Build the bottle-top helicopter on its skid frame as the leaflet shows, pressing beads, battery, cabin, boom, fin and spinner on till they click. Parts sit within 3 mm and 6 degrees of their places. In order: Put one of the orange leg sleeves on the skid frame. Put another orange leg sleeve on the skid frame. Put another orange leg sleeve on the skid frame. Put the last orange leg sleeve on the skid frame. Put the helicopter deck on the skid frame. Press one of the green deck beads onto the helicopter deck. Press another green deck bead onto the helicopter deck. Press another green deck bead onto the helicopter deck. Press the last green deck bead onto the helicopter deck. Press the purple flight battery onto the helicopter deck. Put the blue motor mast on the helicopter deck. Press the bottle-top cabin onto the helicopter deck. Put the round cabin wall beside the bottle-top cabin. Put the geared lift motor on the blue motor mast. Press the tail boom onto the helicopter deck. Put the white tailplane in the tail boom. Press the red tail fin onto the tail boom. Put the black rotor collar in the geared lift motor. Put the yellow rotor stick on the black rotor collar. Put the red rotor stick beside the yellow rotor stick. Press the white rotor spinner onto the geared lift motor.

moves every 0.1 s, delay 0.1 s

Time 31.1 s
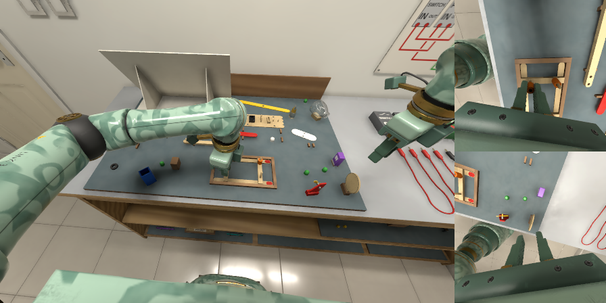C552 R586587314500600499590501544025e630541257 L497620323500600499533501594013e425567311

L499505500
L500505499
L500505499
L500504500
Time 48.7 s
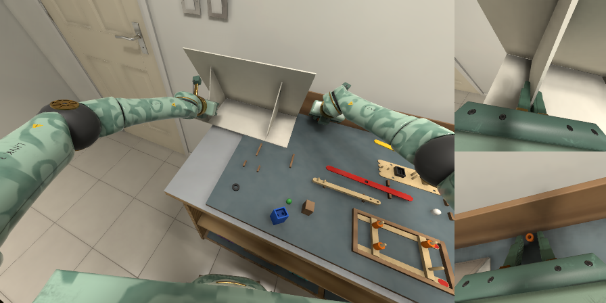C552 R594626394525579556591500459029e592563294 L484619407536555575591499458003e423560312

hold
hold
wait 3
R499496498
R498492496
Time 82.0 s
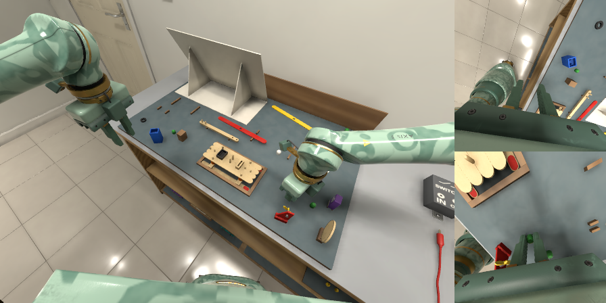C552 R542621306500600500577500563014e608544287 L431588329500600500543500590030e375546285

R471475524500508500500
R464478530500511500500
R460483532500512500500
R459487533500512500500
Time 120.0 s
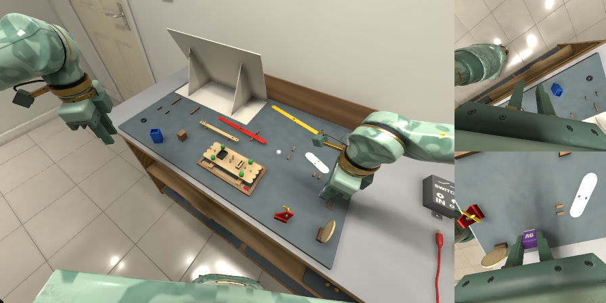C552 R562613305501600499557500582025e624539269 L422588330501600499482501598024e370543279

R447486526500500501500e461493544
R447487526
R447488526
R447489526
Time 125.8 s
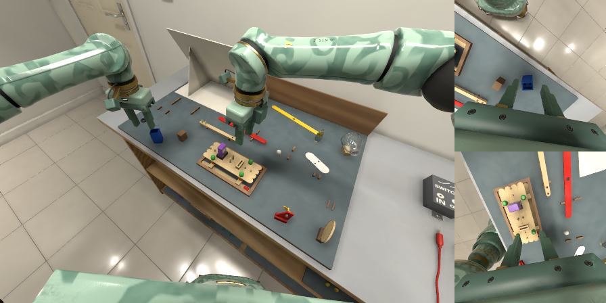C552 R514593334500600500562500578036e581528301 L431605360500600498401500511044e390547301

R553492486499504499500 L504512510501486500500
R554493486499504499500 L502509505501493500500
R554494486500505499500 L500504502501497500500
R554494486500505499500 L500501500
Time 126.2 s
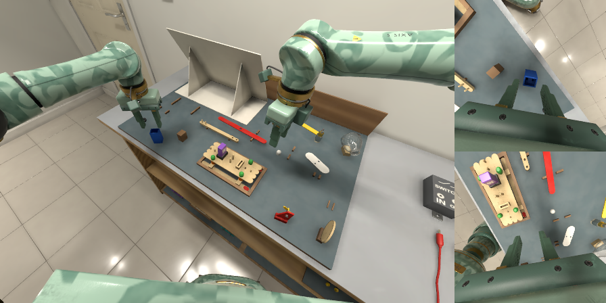C552 R536590329500600500567500574036e601526291 L432610364500600499400500493044e394549303

R553493486499505500500
R554493486499505500500
R554494486499505499500
R554495486499505499500
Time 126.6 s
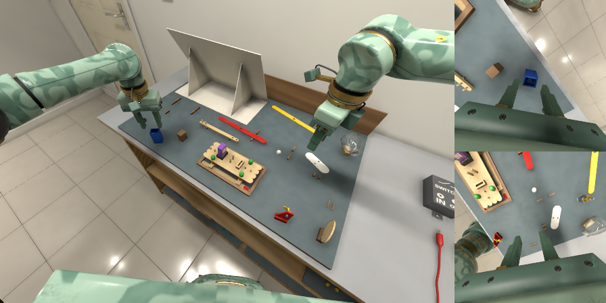C552 R558587324500600500572500569036e617526276 L432610364500600499400500493044e393549303

R552496486499505499500
R549497487500504499500
R541500489500503499500
R532502491499503499500
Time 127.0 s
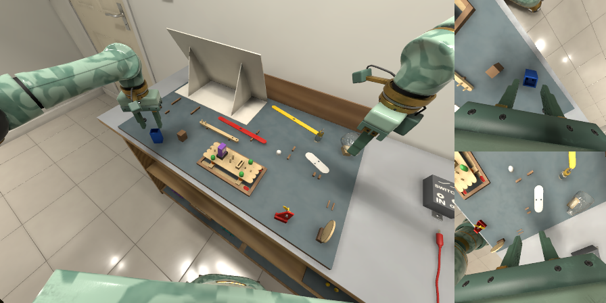C552 R579585318500600500576500565036e627528261 L432610364500600499400500493044e393549303

R520504495
R511505497500501500500
R505504498500501500500
hold
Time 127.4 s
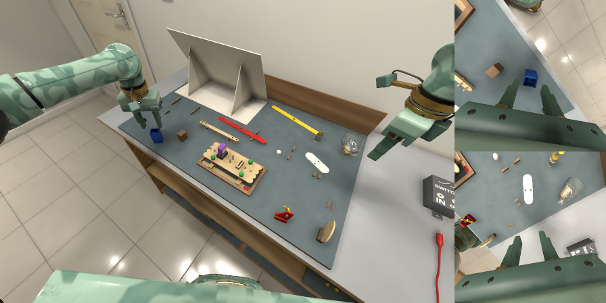C552 R587587316500600500578500563036e629529257 L432610364500600499400500493044e393549302

hold
hold
hold
L500504500500500499500
L500510500500499499500
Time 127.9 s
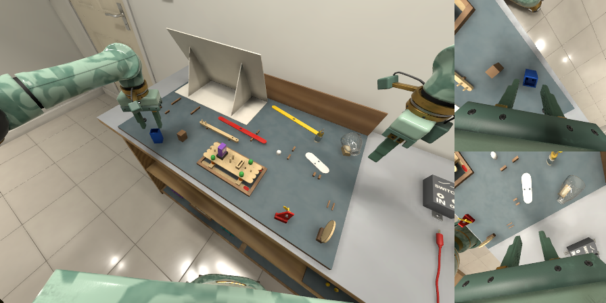C552 R587587316500600499578500562036e629529257 L432610364500600499400500493044e393549303

L500516500500499499500
L500519500
L500519499
L500515499
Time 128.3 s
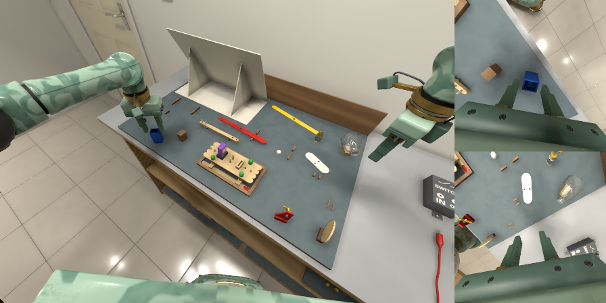C552 R587587316500600499578500562036e629529257 L432617364501600499400501492044e394553302

L500509499
L500505500
L500502500
hold
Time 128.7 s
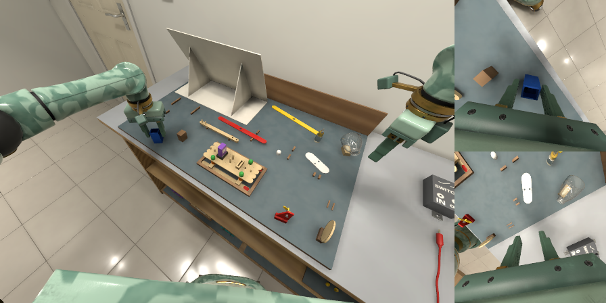C552 R587587316500600499578500562036e629529257 L432621364501600499400501492044e395555302

hold
L499500499500500500460
L499500499500500500460
L500499500500500500467
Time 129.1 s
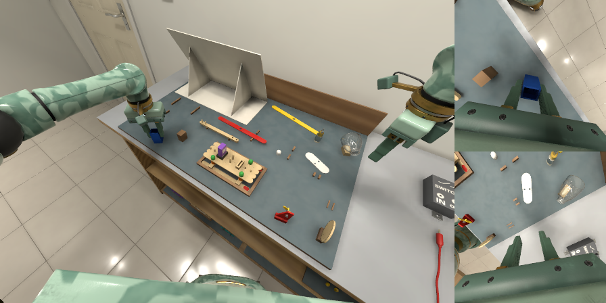C552 R587587316500600499578500562036e629529257 L432621364501600499400501492030e394555302

hold
L501496499
L501491499500501500500
L506485497500506500500
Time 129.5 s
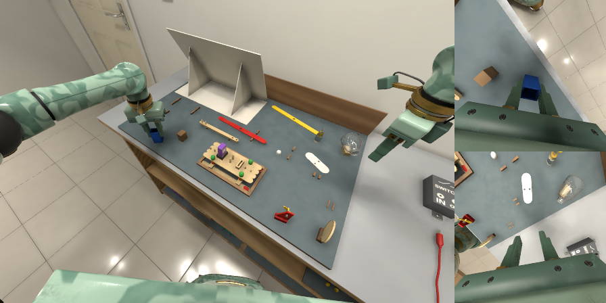C552 R587587316500600499578500562036e629529257 L432620364501600499400501493030e394554302

L515481494500514500500
L524480490500522500500
L531480486500529500500
L535481484500533500500
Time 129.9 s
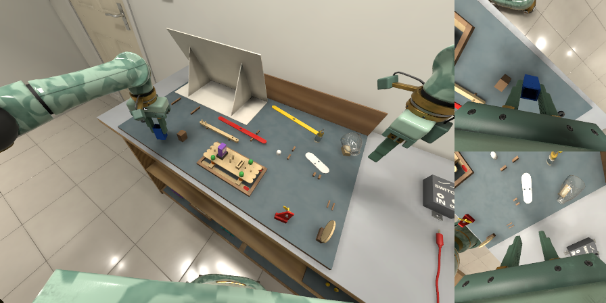C552 R587587316500600499578500562036e629529257 L442612360501600500403501523030e395551303

L536484484499534500500
L537486484499534500500
L537485484500534500500
L537485484500534500500
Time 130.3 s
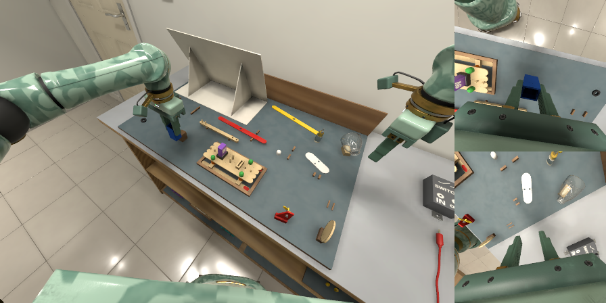C552 R587587316500600499578500562036e629529257 L455606354501600499422501563030e399550306

L537485484500534500500
L536486484500534500500
L536486484499534499500
L536485485500534500500
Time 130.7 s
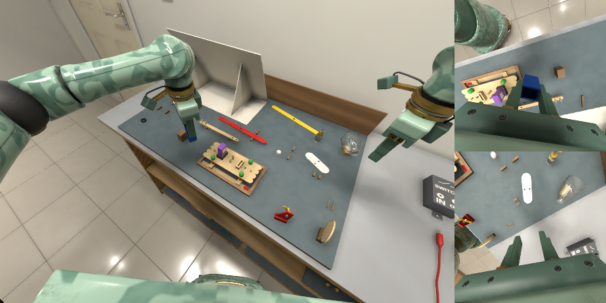C552 R587587316500600499578500562036e629529257 L471600347500600499463501593030e407549310

L537485484500534500500
L537487484500534500500
L536489484500534499500
L535494485500533499500
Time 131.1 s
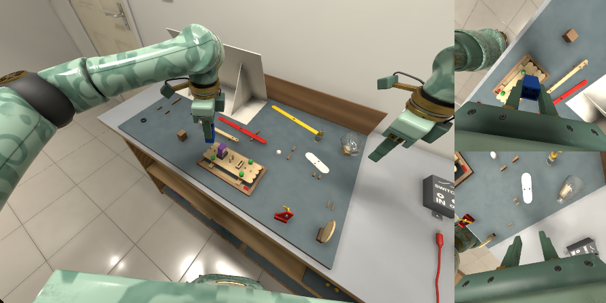C552 R587587316500600499578500562036e629529257 L487594341500600499514501599030e418547314

L534503485500531500500
L529513487500526500500
L518521492501517499500
R499499500 L509522496501509499500e508523497
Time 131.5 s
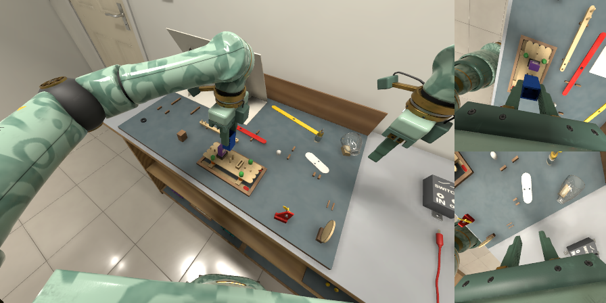C552 R587587316500600499578500562036e628529257 L500597335500600499553501585030e429551315

L503516498e504517497
L500509499
L500503499500500500500
hold
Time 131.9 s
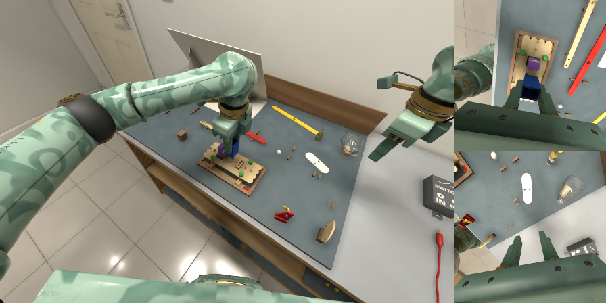C552 R587587316500600499578500562036e629529257 L501603334501600499557500582030e432558314

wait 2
L499500500
L499503499
L499505499
L499505500500500501500
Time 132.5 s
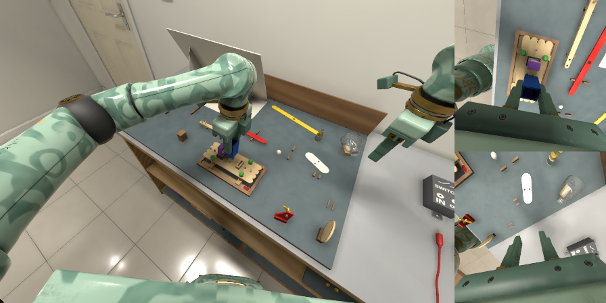C552 R587587316500600499578500562036e629529257 L501604334501600499557501582030e431559314

L499505500
L500505499
L500505499
L500505499
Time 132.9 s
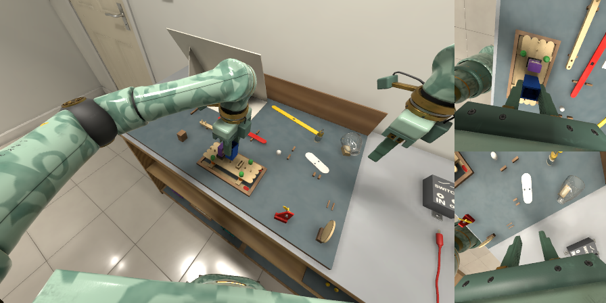C552 R587587316500600499578500562036e629529257 L501606334500600499557501582030e432560314

L500506499
L500505500
L500505500
L500505499
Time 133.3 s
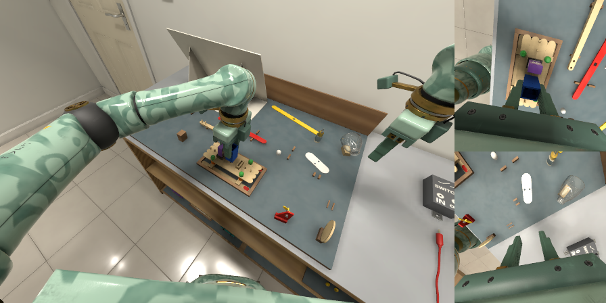C552 R587587316500600499578500562036e629529257 L501609334500600499557501582030e432562313

L499505499
L499505500
L500505500
L500504499
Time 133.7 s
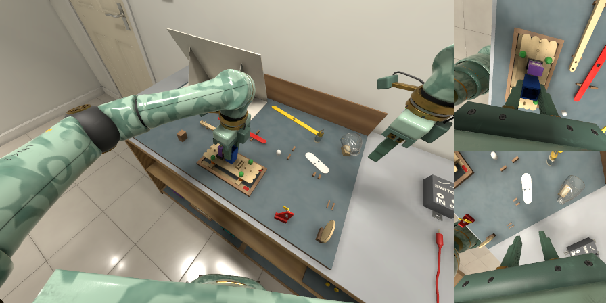C552 R587587316500600499578500562036e629529257 L501611334500600499557501582030e432564313

L500503499
hold
hold
hold
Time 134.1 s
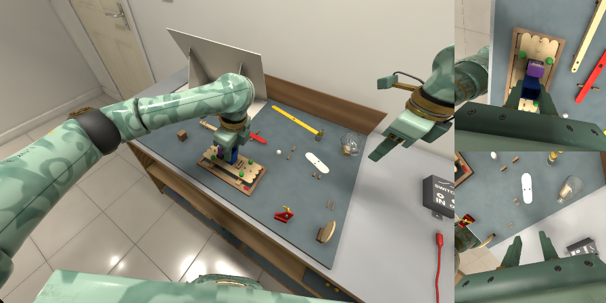C552 R587587316500600499578500562036e629529257 L501613334500600499557501582030e432564312

R503502505500504500538 L500500500500500500510
R506504512500508500500
R510507521500514500500
R514510529500520500500 L500498499
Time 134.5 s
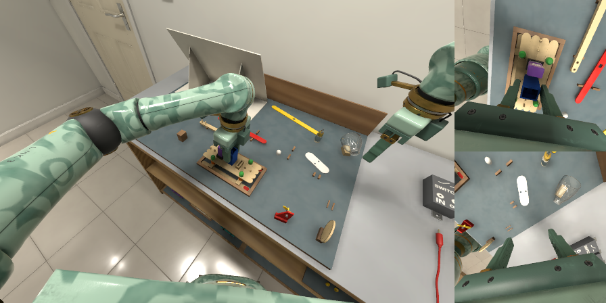C552 R590589322500600499585500553074e627530260 L501613334500600499557501582040e432564312

R519513538500527500500 L499493499
R523516545501531500500 L499486500
R523518546501532499500 L497476500
R522518544501530499500 L493468500500499500500
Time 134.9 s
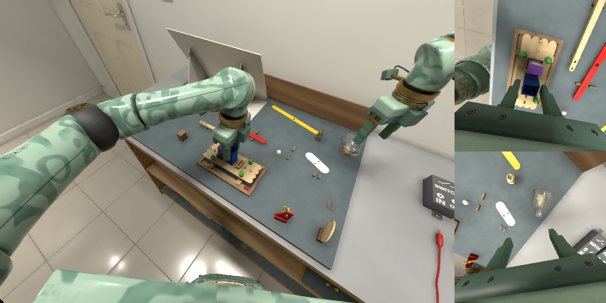C552 R597595337499600498598501519074e623532268 L501609334500600499557501582040e432562313

R518517537501525499500 L477465499500498500500
R514515527501518499500 L461468497500497500500
R508512516501511499500 L449474496500496500500e453485493
R504508508502506499500 L444482495499496500500
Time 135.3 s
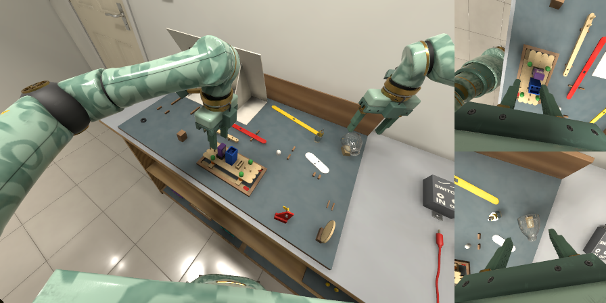C552 R604603352500600498599500485074e614537281 L486594333500600500554500584040e417551313

R501505503 L442488496499496500500
L442490496499495500500
R500499499500500500500 L442492495499495501500
L442492496499495501500
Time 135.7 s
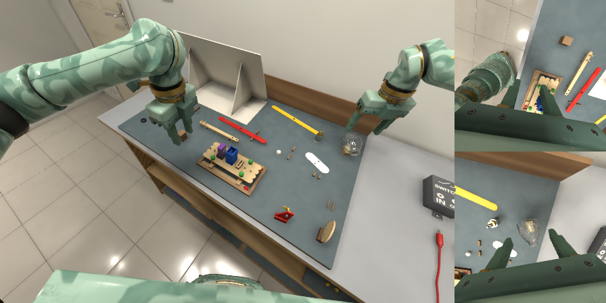C552 R605604353500600499598500482074e614538282 L462589332501600499548500588040e396548304

L441492496499496500500
L442493496500496500500e462499467
L443495495500495501500
L447497495499496501500
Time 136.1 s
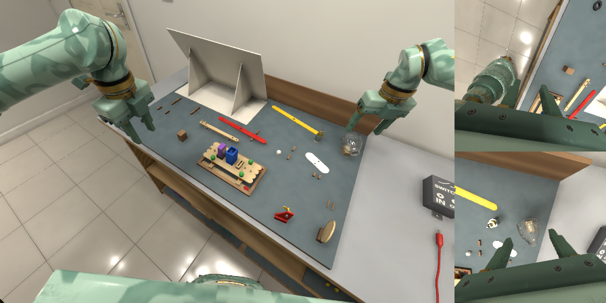C552 R605604353500600499598500482074e614538282 L438587331501600500542500591040e379547290

L456500496499497501500
L465502498500497501500
L478503499
L488504499
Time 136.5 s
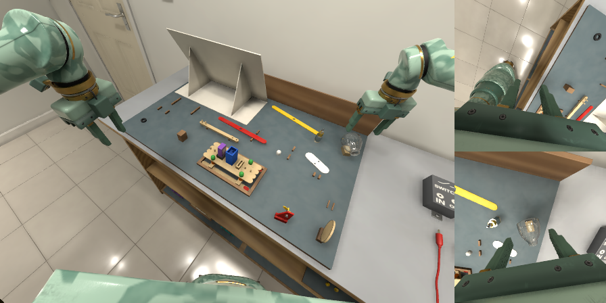C552 R605604353500600499598500482074e614538282 L423587330501600499538500592040e372546281

L495503499
hold
hold
hold
R499505500
